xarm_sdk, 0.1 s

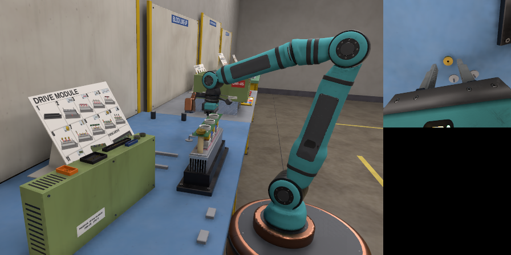R 426 -159 59, 0 1 -100, 11 99 1, 47. Camera 297 1130 433, 16 -95 -28, -98 -18 4
arm.set_servo_cartesian([426.0, -158.5, 59.0, 179.7, 0.0, 173.8])
arm.set_gripper_position(367)

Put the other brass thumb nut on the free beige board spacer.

arm.set_servo_cartesian([426.2, -158.3, 54.6, 179.8, 0.0, 173.9])
